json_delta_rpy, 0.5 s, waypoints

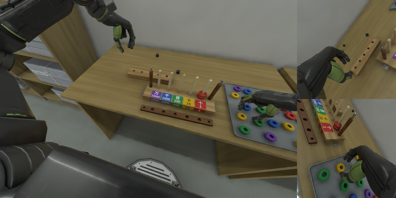R 428 -305 854, 1 0 -100, 76 65 1, 41, tips 15 19 124, 23 74 125, 6 75 126, -10 40 66, -22 40 59. L 516 252 1002, 2 -1 -100, -91 42 -3, 32, tips 15 -23 124, 24 -70 125, 6 -71 126, -10 -40 66, -21 -40 59. Base. Camera 93 22 1225, 60 18 -78, 29 -96 0

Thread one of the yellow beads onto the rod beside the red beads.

{"right": {"position": {"x": -0.1, "y": -1.1, "z": -33.1}, "rotation": {"roll": 0.5, "pitch": 0.1, "yaw": 0.0}, "grip": 0.32, "thumb": {"thumb_x": 0.0, "thumb_y": 5.0, "thumb_z": 0.0}, "index": {"index_x": 0.0, "index_y": -5.0, "index_z": 0.0}, "middle": {"middle_x": 0.0, "middle_y": -6.0, "middle_z": 0.0}, "ring": {"ring_x": 0.0, "ring_y": -0.1, "ring_z": 0.0}, "little": {"little_x": 0.2, "little_y": 0.0, "little_z": 0.1}}, "left": {"position": {"x": 0.1, "y": 0.0, "z": 0.0}, "rotation": {"roll": -0.1, "pitch": 0.0, "yaw": 0.0}, "thumb": {"thumb_x": 0.3, "thumb_y": 0.4, "thumb_z": 0.2}, "index": {"index_x": 0.0, "index_y": -0.5, "index_z": 0.2}, "middle": {"middle_x": 0.0, "middle_y": -0.2, "middle_z": 0.1}, "little": {"little_x": 0.2, "little_y": 0.0, "little_z": 0.1}}}
